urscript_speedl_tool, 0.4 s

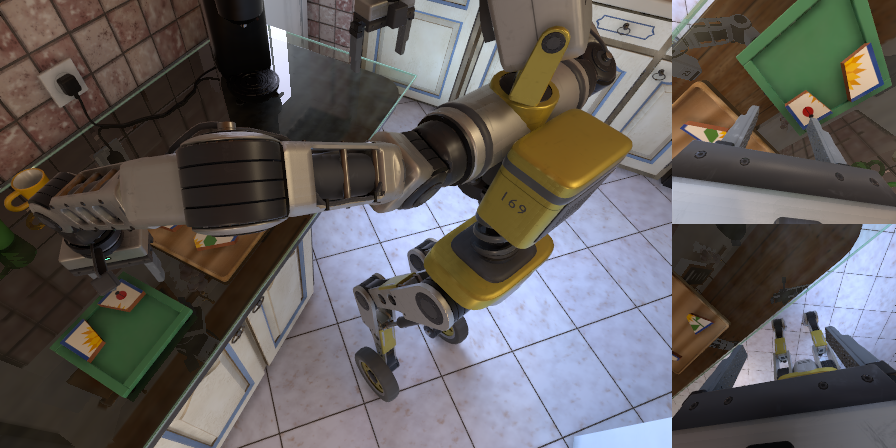R 100 423 727, 0 100 0, 81 0 59, 110. L -328 586 293, 0 100 0, -97 0 -24, 68. Base. Camera 1551, 2 82 58, 100 -3 0

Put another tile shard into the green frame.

speedl(in_tool([0.000, 0.000, 0.000, 0.00, 0.00, 0.00]), a=5) # right
rq_move(0) # right
speedl(in_tool([-0.154, -0.224, 0.019, 0.00, 0.01, -1.75]), a=5) # left
rq_move(97) # left
set_base([0.000, 0.000, 0.000])
